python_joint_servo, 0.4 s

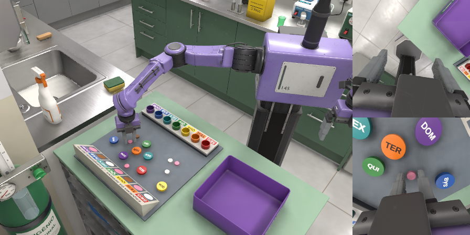R joints 115 100 59 79 -62 -100 -14, 355 -678 921, -1 0 -100, 42 -91 0, 28. L joints 155 2 37 82 12 -95 65, 487 44 1206, 0 0 -100, 0 -100 0, 94. Torso joints 780. Base. Camera 1191 -340 1845, -73 -12 -67, -17 98 1
right.servo_j([2.010, 1.744, 1.029, 1.371, -1.082, -1.753, -0.243])
right.gripper.move(0.028)
left.servo_j([2.705, 0.031, 0.642, 1.425, 0.214, -1.655, 1.139])
left.gripper.move(0.094)
torso.move(0.780)
base.move(0.000, 0.000, 0.000)

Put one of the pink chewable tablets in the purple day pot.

right.servo_j([2.006, 1.742, 1.017, 1.368, -1.086, -1.734, -0.252])
right.gripper.move(0.015)
left.servo_j([2.705, 0.031, 0.642, 1.424, 0.214, -1.655, 1.139])
